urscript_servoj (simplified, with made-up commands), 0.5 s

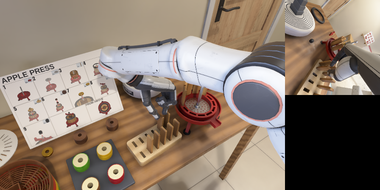R joints -35 43 73 -70 111 63, 589 226 132, -33 -17 -93, 45 -90 1, 4, tips 21 48 177, 23 85 178, 9 62 105, -14 57 94, -30 56 84. Torso joints 488. Base. Camera 95 372 711, 72 -11 -69, -15 -99 0
servoj([-0.6157, 0.7530, 1.2779, -1.2148, 1.9349, 1.1059])
rq_move(247)
set_thumb([0.021, 0.048, 0.177])
set_index([0.023, 0.085, 0.178])
set_middle([0.009, 0.062, 0.105])
set_ring([-0.014, 0.057, 0.094])
set_little([-0.030, 0.056, 0.084])
set_torso([0.488])
set_base([0.000, 0.000, 0.0000])

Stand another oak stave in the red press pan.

servoj([-0.6133, 0.7690, 1.2886, -1.1898, 1.8959, 1.1372])
rq_move(248)
set_index([0.022, 0.084, 0.178])
set_little([-0.030, 0.055, 0.084])
